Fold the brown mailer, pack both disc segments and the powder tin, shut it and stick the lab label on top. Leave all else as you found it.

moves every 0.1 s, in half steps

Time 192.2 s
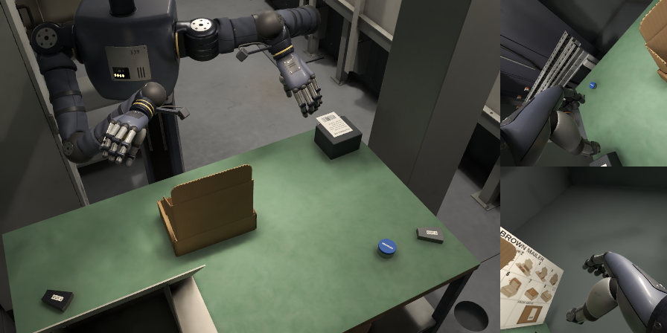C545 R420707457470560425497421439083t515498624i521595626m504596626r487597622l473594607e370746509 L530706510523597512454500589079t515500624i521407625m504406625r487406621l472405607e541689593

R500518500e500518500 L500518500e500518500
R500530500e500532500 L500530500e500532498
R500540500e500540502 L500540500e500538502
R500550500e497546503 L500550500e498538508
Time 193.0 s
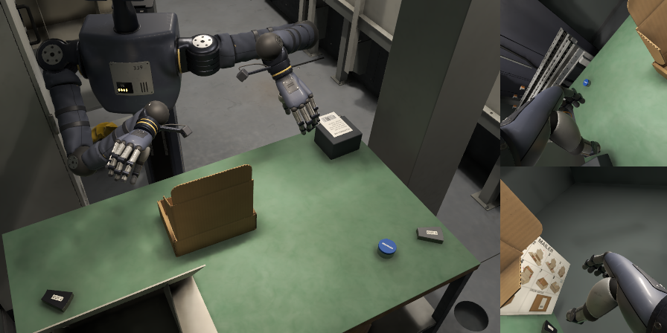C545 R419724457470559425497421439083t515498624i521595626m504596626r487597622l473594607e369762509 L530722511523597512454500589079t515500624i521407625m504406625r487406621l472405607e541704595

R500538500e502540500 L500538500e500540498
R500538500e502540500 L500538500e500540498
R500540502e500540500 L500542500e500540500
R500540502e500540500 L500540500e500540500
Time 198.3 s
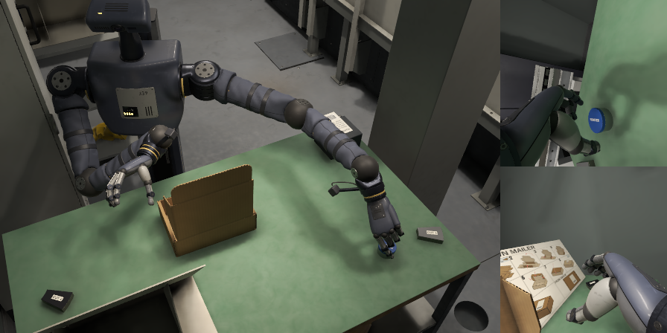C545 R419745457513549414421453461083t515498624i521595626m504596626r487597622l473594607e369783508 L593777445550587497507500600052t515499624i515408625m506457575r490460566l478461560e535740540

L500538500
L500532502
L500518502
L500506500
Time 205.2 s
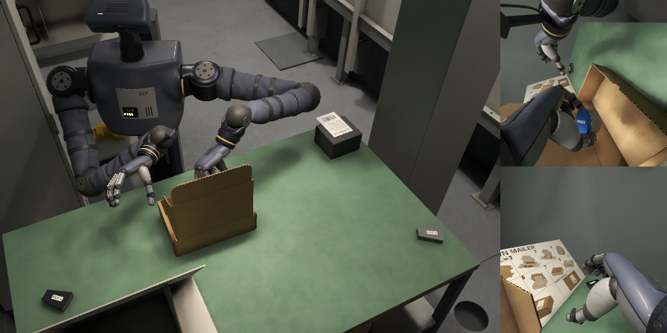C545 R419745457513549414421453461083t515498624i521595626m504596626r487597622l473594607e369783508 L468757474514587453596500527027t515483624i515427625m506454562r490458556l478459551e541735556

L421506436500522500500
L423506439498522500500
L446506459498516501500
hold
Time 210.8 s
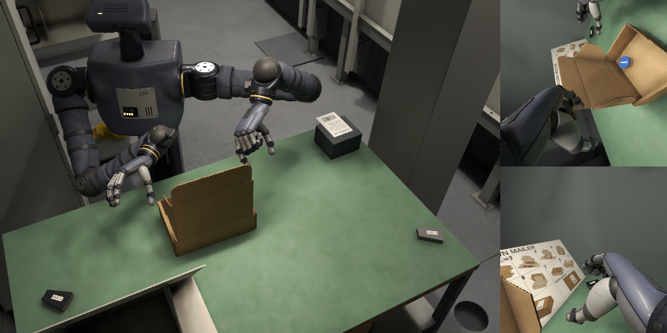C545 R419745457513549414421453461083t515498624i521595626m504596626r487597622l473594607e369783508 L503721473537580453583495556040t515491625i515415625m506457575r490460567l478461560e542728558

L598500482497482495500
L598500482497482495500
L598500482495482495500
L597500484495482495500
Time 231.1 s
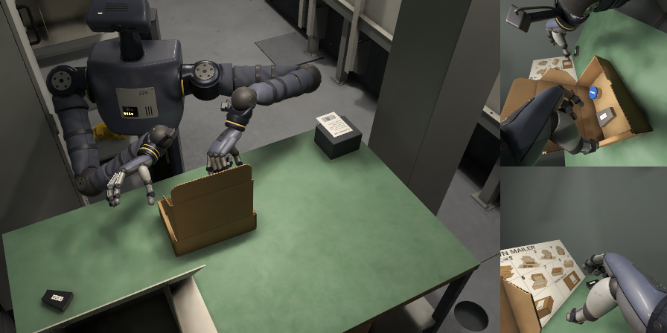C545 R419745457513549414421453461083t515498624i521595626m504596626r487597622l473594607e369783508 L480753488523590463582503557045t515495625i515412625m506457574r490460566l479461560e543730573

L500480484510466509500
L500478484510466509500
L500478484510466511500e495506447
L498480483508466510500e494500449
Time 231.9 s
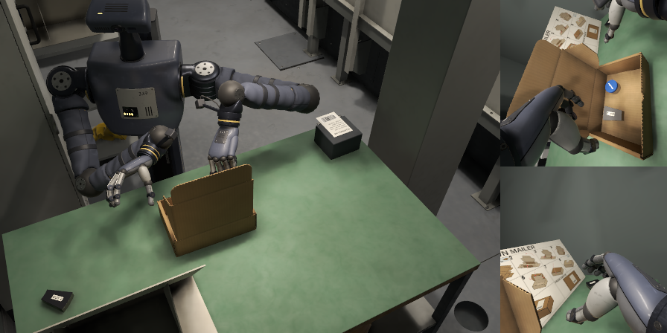C545 R419745457513549414421453461083t515498624i521595626m504596626r487597622l473594607e369783508 L480744481521597489542501591045t515495625i515412625m506457574r490460566l479461560e540732550

L499484487507474506500
L500492494503488503500
hold
hold
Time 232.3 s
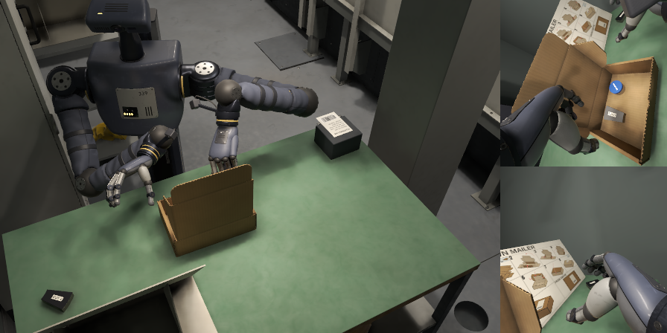C545 R419745457513549414421453461083t515498624i521595626m504596626r487597622l473594607e369783508 L480743480520598493534500594045t515495625i515412625m506457574r490460566l479461560e538732545

L500498500
R500494500 L498494500
R498484500e500484498 L498486500e500484500
R500474500e500472500 L500474500e501470502
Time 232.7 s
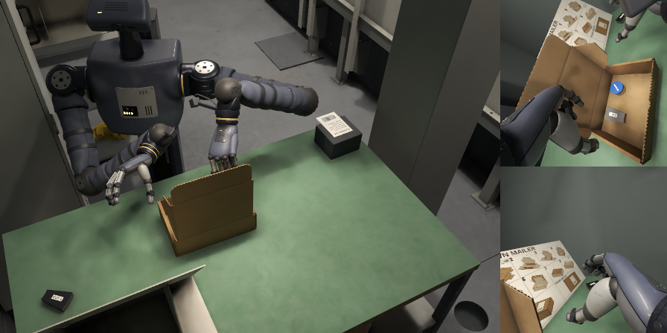C545 R419744456513549414421453461083t515498624i521595626m504596626r487597622l473594607e369782508 L480741480520598493534500594045t515495625i515412625m506457574r490460566l479461560e538731545

R500464502e500464502 L500464502e500464502
R500456502e502458500 L500456502e499460498
R500448500e505452497 L500448500e497456495
R500454500e503456497 L500452500e499456498
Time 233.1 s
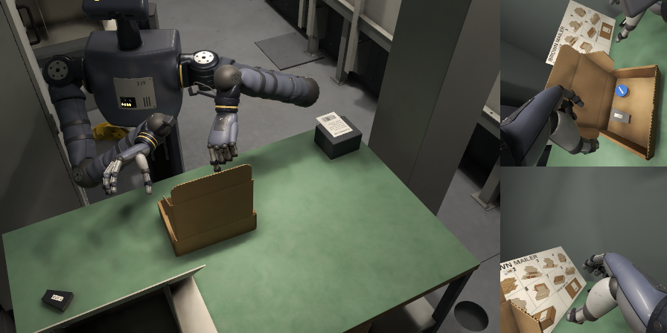C545 R419733457513549414421453461083t515498624i521595626m504596626r487597622l473594607e370773508 L480730480520598493534500594045t515495625i515412625m506457574r490460566l479461560e538722545

R498460500e500460498 L498460500e500460498
R498464500e500462500 L500464500e500464500
R500462500e502462500 L500462500e500462500
R500462500e502462500 L500462500e500462500
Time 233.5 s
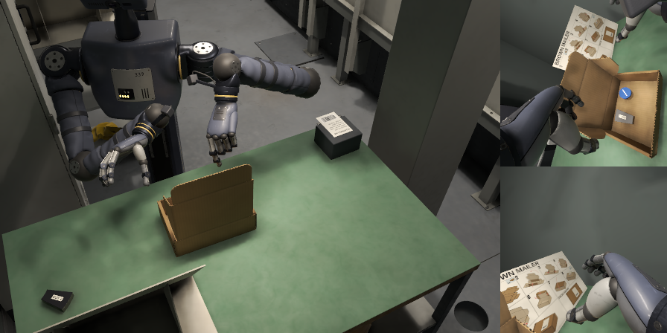C545 R419724457513549414421453461083t515498624i521595626m504596626r487597622l473594607e370764508 L480721480520598493534500594045t515495625i515412625m506457574r490460566l479461560e538713545

R500464500e500462500 L500464502e500464500
R500462500e500462500 L500462502e500462500
R500462502e502462500 L500462500e500462500
R500464502e500462502 L500464500e500462500
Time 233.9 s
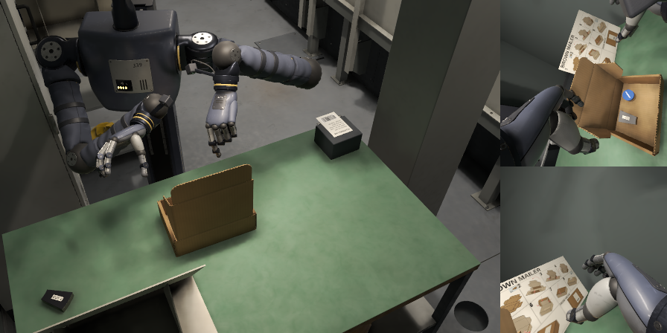C545 R419716457513549414421453461083t515498624i521595626m504596626r487597622l473594607e370756508 L480713480520598493534500594045t515495625i515412625m506457574r490460566l479461560e538705545

R500460500e500460500 L498460500e500460500
R498458500e502460500 L498458500e500458500
R498460500e500460500 L500462500e500462500
R500462500e500460500 L500462500e500462500
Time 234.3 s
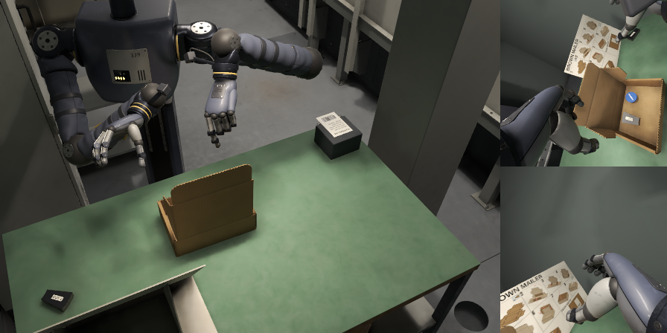C545 R419707457513549414421453461083t515498624i521595626m504596626r487597622l473594607e370747508 L480704480520598493534500594045t515495625i515412625m506457574r490460566l479461560e538696544

R500464500e500460500 L500462500e500460500
R500462502e500460500 L500460500e500460500
R500462502e500460500 L500462502e500460502
R500468500e499464504 L500468502e501462504
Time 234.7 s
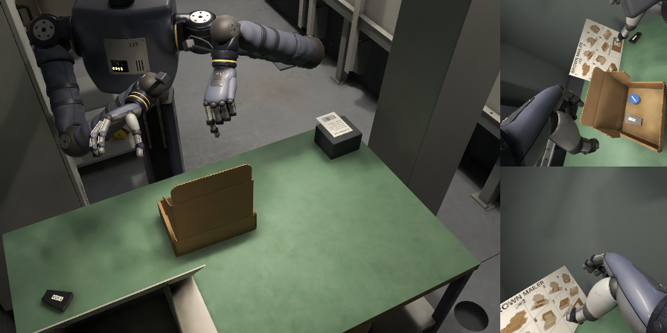C545 R419699457513549414421453461083t515498624i521595626m504596626r487597622l473594607e370738508 L480696480520598493534500594045t515495625i515412625m506457574r490460566l479461560e538687545

R500478500e497472505 L500478500e503470505
R498490500 L500490500e501484502
hold
hold
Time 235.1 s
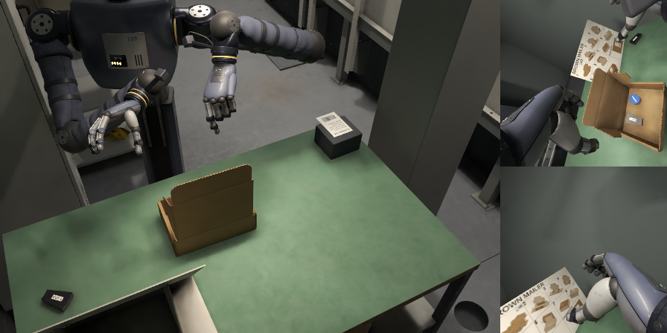C545 R419697457513549414421453461083t515498624i521595626m504596626r487597622l473594607e369735508 L480694480520598493534500594045t515495625i515412625m506457574r490460566l479461560e538683546

hold
hold
hold
B500500505
R500498500 B500500517
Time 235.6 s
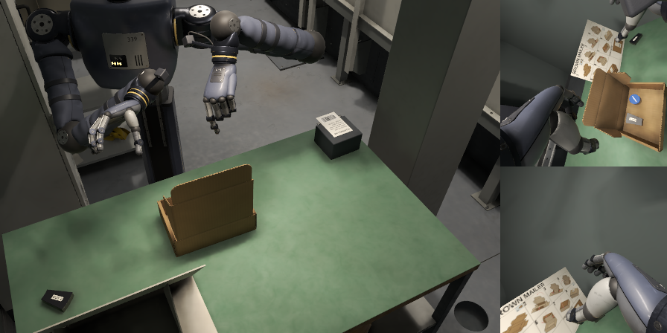C545 R419697457514549414421453461083t515498624i521595626m504596626r487597622l473594607e369735508 L480694480520598493533500594045t515495625i515412625m506457574r490460566l479461560e538683546

B500500533
R505498503 B500500547
L505498505 B500500557
L505498505500498500500 B500500565
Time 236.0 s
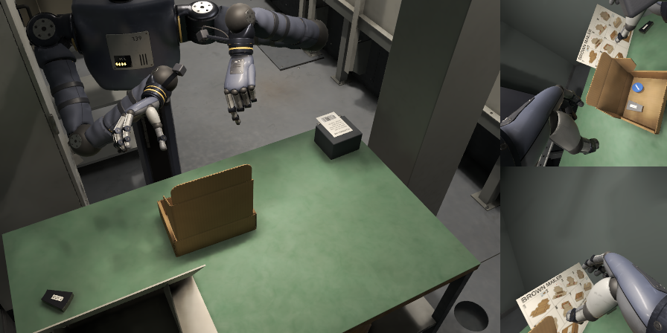C545 R437697460525549417427453450083t515498624i521595626m504596626r487597622l473594607e381735504 L494694491521598496521500598045t515495625i515412625m506457574r490460566l479461560e543683564

B500500569
R500500500 B500500569
B500500566
B500500559
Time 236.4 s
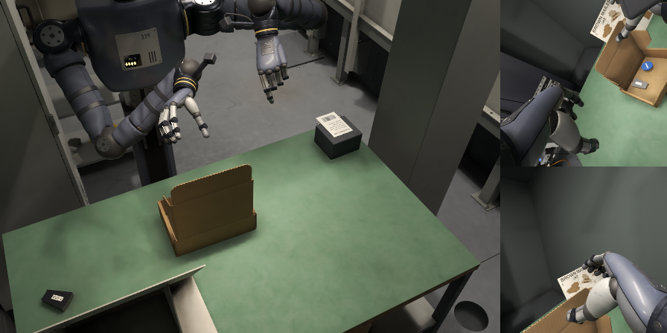C545 R464697470542549424439453436083t515498624i521595626m504596626r487597622l473594607e399734502 L513694513521598501499500600045t515495625i515412625m506457574r490460566l479461560e545683594

B501500549
R496500499 B501500537
L497500495 B500500522
hold
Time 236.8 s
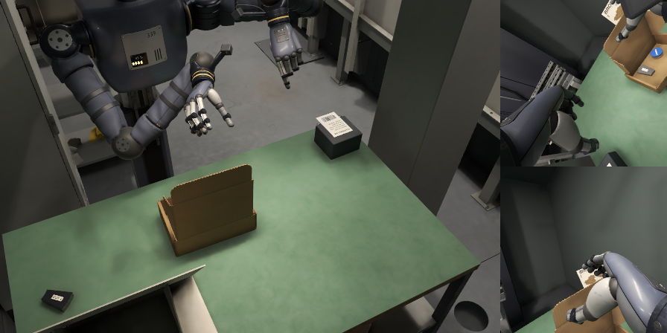C545 R478697478550549429447453430083t515498624i521595626m504596626r487597622l473594607e410735502 L522694526521598503487500599045t515495625i515412625m506457574r490460566l479461560e544683611

R495498497 L495500495
hold
hold
hold
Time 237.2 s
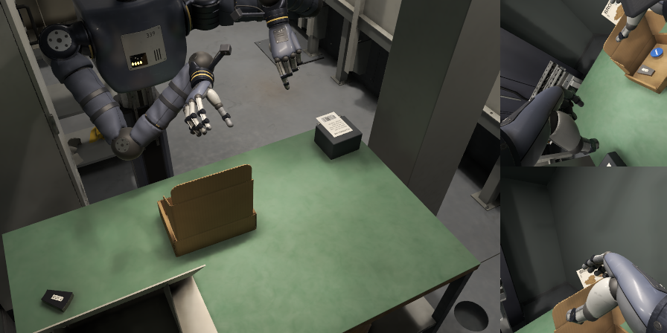C545 R477697478550549429447453430083t515498624i521595626m504596626r487597622l473594607e409735501 L521694525521598503487500599045t515495625i515412625m506457574r490460566l479461560e544683610

hold
L500498502
hold
hold
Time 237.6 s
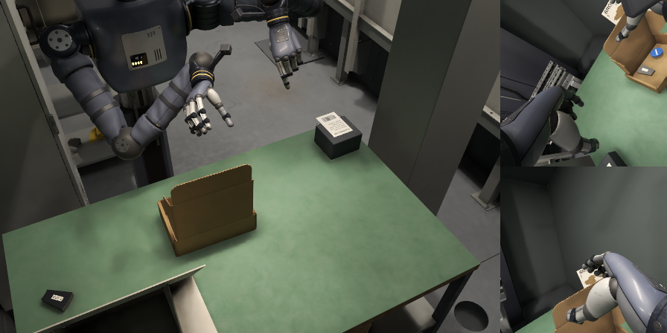C545 R477697478550549429447453430083t515498624i521595626m504596626r487597622l473594607e409735501 L521694526521598503487500599045t515495625i515412625m506457574r490460566l479461560e544683610

hold
Ri500501500
Rt500498500i499503500m500492499r500497500
Rt500495500i497506499m500471489r500480496l501491502
Rt500492499i495508498m501453468r501454479l504462497
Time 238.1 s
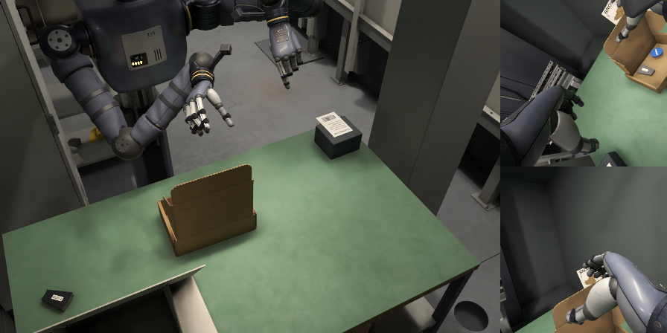C545 R477697478550549429447453430079t515494624i519600625m504576620r487583620l474587610e409735501 L521694526521598503487500599045t515495625i515412625m506457574r490460566l479461560e544683610

Rt500492499i495507498m502459453r503449455l507446474
Rm502478462r503467452l505459454
Rr502489467l501485458
Rm500499494l499500479
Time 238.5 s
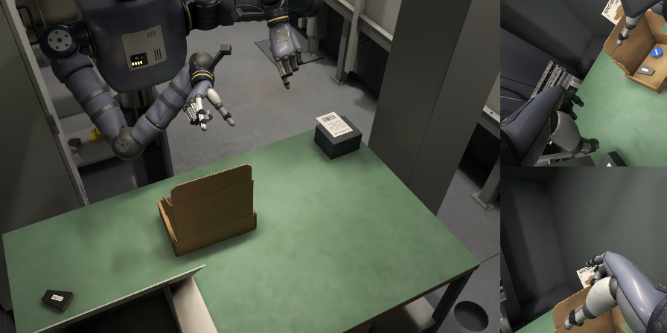C545 R477697478550549429447453430072t515488623i515606623m506544576r490540569l478539565e409735501 L521694526521598503487500599045t515495625i515412625m506457574r490460566l479461560e544683610

Rr500500495l500501491
R492504492500496502500t500503501i500497501r500500498e485500486
R466518464501486513500l501500498e442502452
R444530438503478521500l501500499e404520447
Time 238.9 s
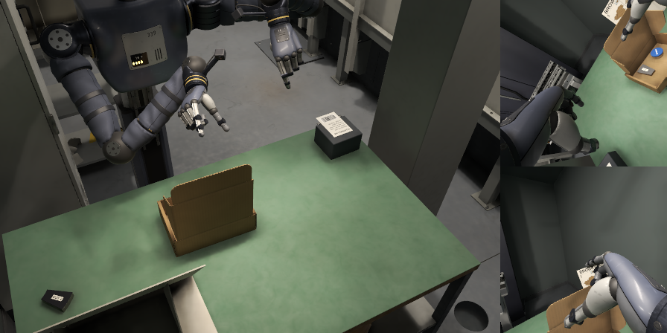C545 R473699473552553433455450426069t515490624i515603624m506544575r490540566l479539560e404735497 L522694526521598503487500599045t515495625i515412625m506457574r490460566l479461560e544683610

R434536427502474523500e387530457
R434536429502472523500e380522461
R435534432500472523500e373510463
R436534434500474523500e370498469
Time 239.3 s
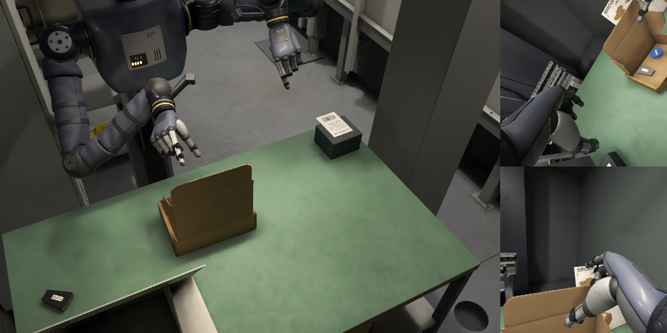C545 R458708457554563445481445419068t515491624i515603624m506544575r490540566l479539560e377739488 L521694525521598503487500599045t515495625i515412625m506457574r490460566l479461560e544683610

R438534435502474523500e371486473
R437534432502474523500e371476479
R435534430500474523500e371466488
R437534430500472523500e376454493
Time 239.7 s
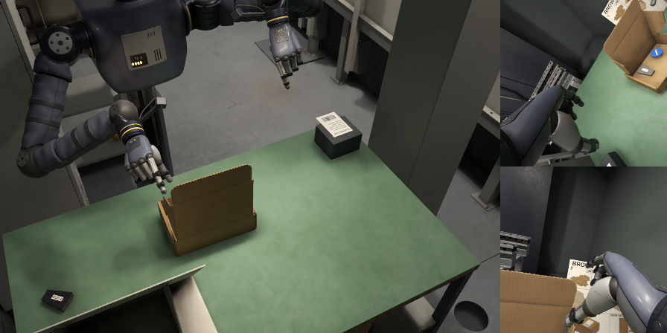C545 R444716443552574456508445417068t515491624i515603624m506544575r490540566l479539560e349734483 L521694525521598503487500599045t515495625i515412625m506457574r490460566l479461560e544683610

R439534433502472523500e387446498
R439536433502474523500e399440501
R439536433502474523500
R436536434502474523500
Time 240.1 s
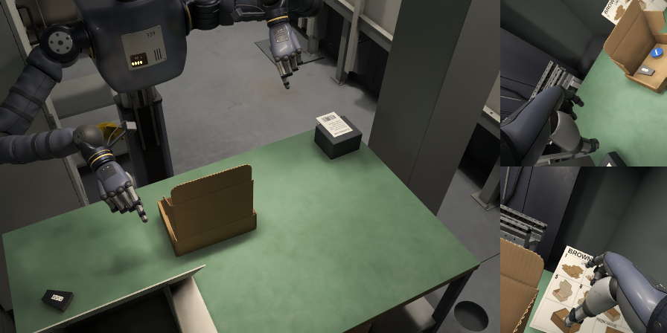C545 R430724429545583468535450420068t515491624i515603624m506544575r490540566l479539560e326721483 L521694526521598503487500599045t515495625i515412625m506457574r490460566l479461560e544683610

R435540440502474523500
R432544450502472523500
R431550462502472523500
R429552469501474521500
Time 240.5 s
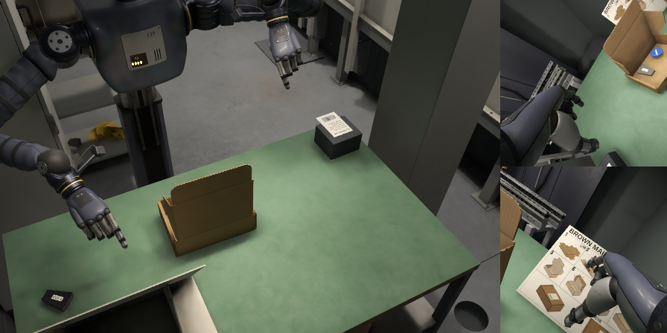C545 R415735419535591477558460430068t515491624i515603624m506544575r490540566l479539560e314709485 L521694526521598503487500599045t515495625i515412625m506457574r490460566l479461560e544683610

R426556475501474521500
R425558477502474523500
R427556477502474525500
R427558479502472523500
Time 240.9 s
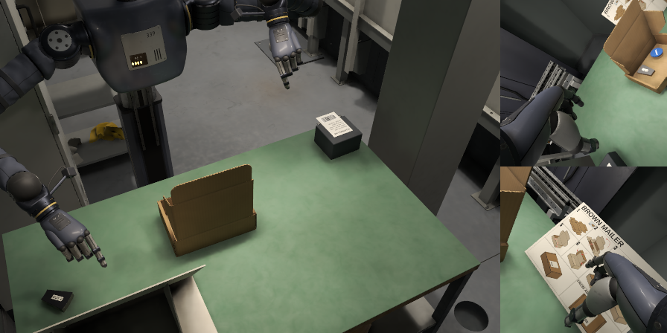C545 R398748414522596484577473443068t515491624i515603624m506544575r490540566l479539560e309702487 L521694526521598503487500599045t515495625i515412625m506457574r490460566l479461560e544683610

R429558480502472523500
R429558480502472525500
R429558480500472525500
R427558479500472523500
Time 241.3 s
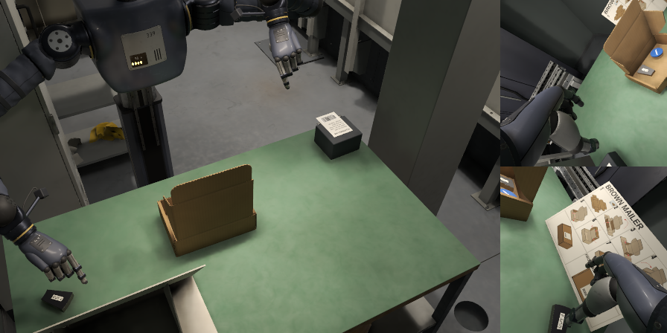C545 R381761409508599489591488460068t515491624i515603624m506544575r490540566l479539560e310704487 L521694526521598503487500599045t515495625i515412625m506457574r490460566l479461560e544683610

R427558479502472523500
R437550482501476521500
R468528490501486513500
hold
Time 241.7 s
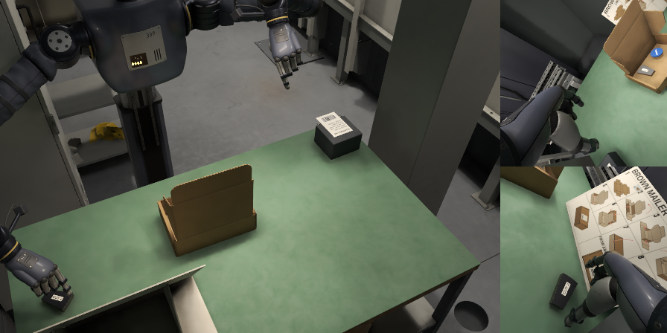C545 R370770406498600491596500474068t515491624i515603624m506544575r490540566l479539560e314708485 L521694525521598503487500599045t515495625i515412625m506457574r490460566l479461560e544683610

hold
R500498502
hold
hold
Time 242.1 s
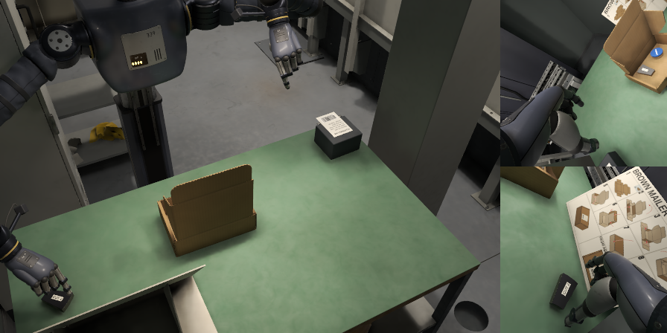C545 R370770406497599490596500473068t515491624i515603624m506544575r490540566l479539560e314708485 L521694526521598503487500599045t515495625i515412625m506457574r490460566l479461560e544683610

R500520500500502500500
R501546504
R503554505500502500500
R501546502
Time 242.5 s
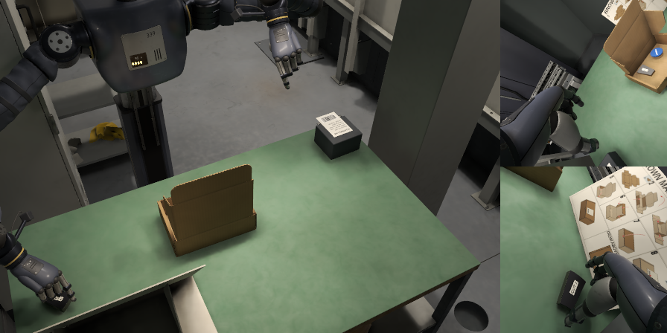C545 R370779407497600491596500472068t515491624i515603624m506544575r490540566l479539560e316711485 L521694526521598503487500599045t515495625i515412625m506457574r490460566l479461560e544683610

R501540502
R500536500e508508500
R500524500
R500508500
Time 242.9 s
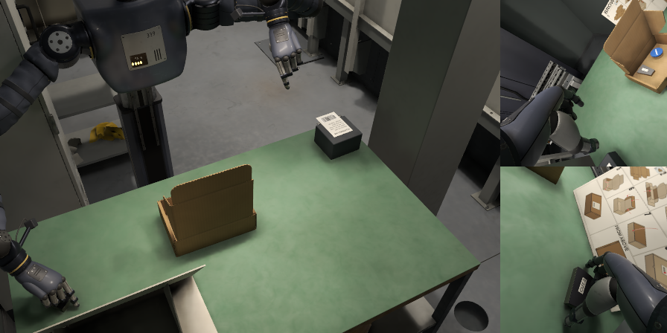C545 R370785407497600491596500472068t515491624i515603624m506544575r490540566l479539560e318714484 L521694526521598503487500599045t515495625i515412625m506457574r490460566l479461560e544683610

hold
Rt500502501i500497501
Rt500506500i500491501
Rt500505501i500492501
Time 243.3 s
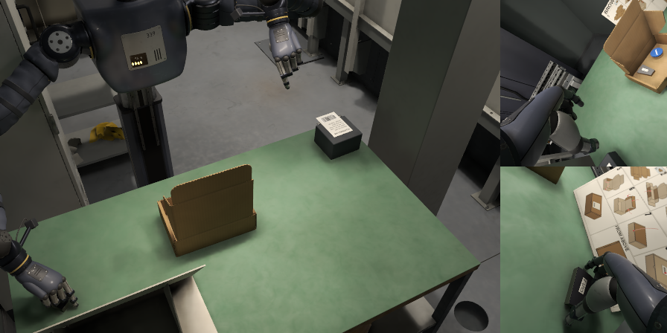C545 R370785407497599490596500472062t515493624i515597626m506544575r490540566l479539560e318714484 L521694526521598503487500599045t515495625i515412625m506457574r490460566l479461560e544683610

Rt500504500
Ri500496500
Ri500496500
Rt500501499i500496500
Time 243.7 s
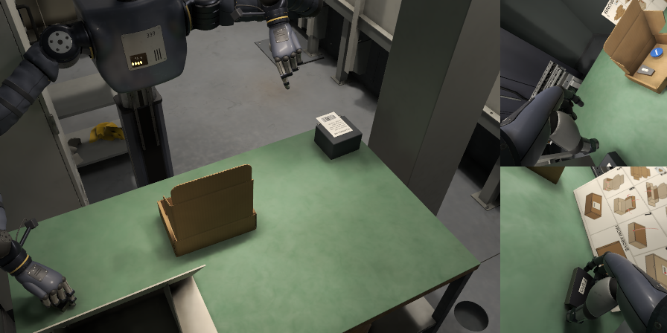C545 R370785407497599490596500472055t515497624i515591626m506544575r490540566l479539560e318714484 L521694526521598503487500599045t515495625i515412625m506457574r490460566l479461560e544683610

Rt500504500i500496500
Rt500505500i500496500
Rt500505500i500496500
Rt500505500i500496500
Rt500501500i500496500
Rt500503500i500498500
Rt500522499i501479498m500500498r500500498l500500498
Rt502541494i503462492m500500497r500500497l500500497
Rt503551489i505453486m500500497r500500497
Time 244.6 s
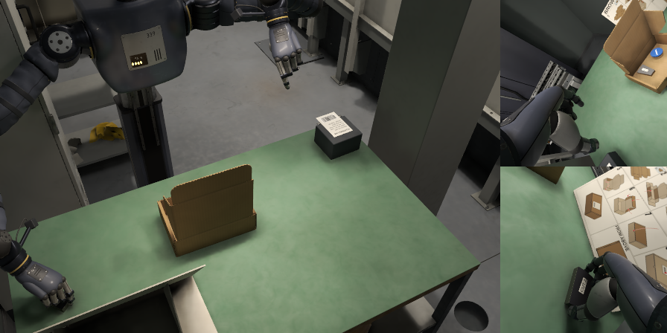C545 R370785407497600490596500472045t515504624i514584625m506544572r490540564l479539558e318714484 L521694526521598503487500599045t515495625i515412625m506457574r490460566l479461560e544683610

Rm500500497r500500497l501500497
Rt504551487i506452484m500500497r500500497
Rm500500497l501501498
R500494500m500500497r500500497l500500498
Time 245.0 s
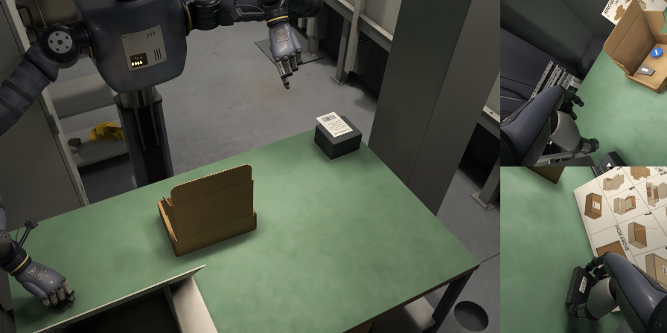C545 R370785407497600490596500472043t514507625i515586625m506544569r490540561l479540555e318714484 L521694526521598503487500599045t515495625i515412625m506457574r490460566l479461560e544683610

R500486500
R500466500t505547488i506448483m500500497r500501497l500500498
R500448500
R502436500m500500497l500501498
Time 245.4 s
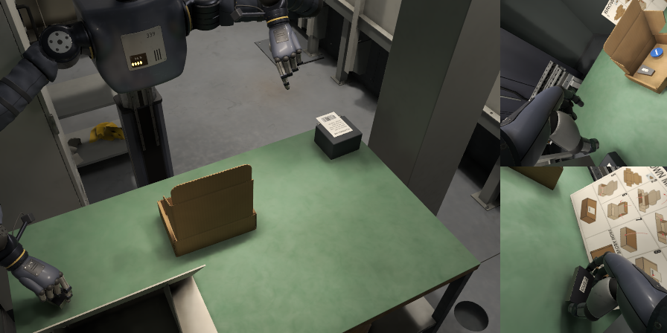C545 R370779407497599490596500472043t516508625i513587625m506544566r490540558l479540553e316711485 L521694525521598503487500599045t515495625i515412625m506457574r490460566l479461560e544683610

R501436502
R500454500t502547488m500501498r499501499l500501499
hold
hold
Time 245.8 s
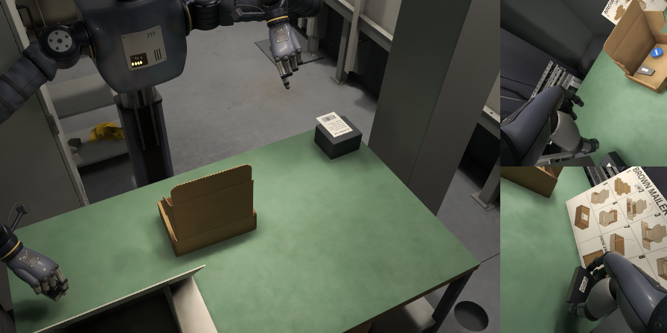C545 R370770407497599490596500472043t516508625i512587624m506545563r490541557l478541552e314707485 L521694525521598503487500599045t515495625i515412625m506457574r490460566l479461560e544683610

R501498502t501547488m500500499r500502499l500501499
hold
hold
R517488523498496500500
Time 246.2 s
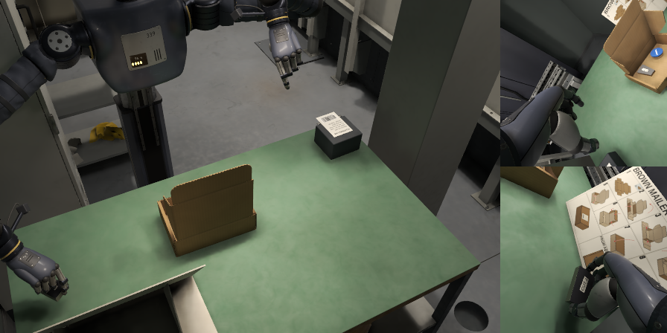C545 R371770408497599490596500472043t515508625i512587624m506545563r490543556l478542551e314707485 L521694525521598503487500599045t515495625i515412625m506457574r490460566l479461560e544683610

R539476556498492500500
R551470575500488500500
R552470579500486500500
R555470576500486500500
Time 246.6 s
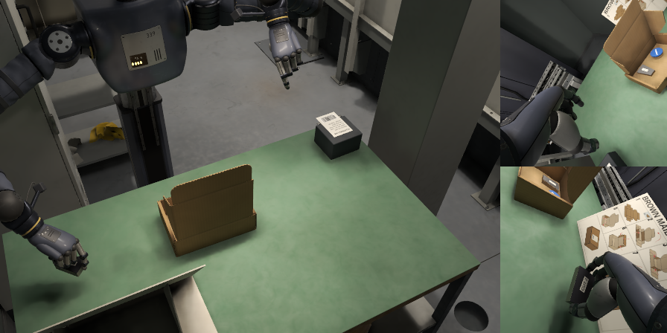C545 R382764423498599489598500481043t515508625i512587624m506545563r490543556l478542551e308704488 L521694526521598503487500599045t515495625i515412625m506457574r490460566l479461560e544683610

R555470576502486500500t501546488
R553470576502486500500
R553470576500486498500e496488501
R555470576500486498500e499488498
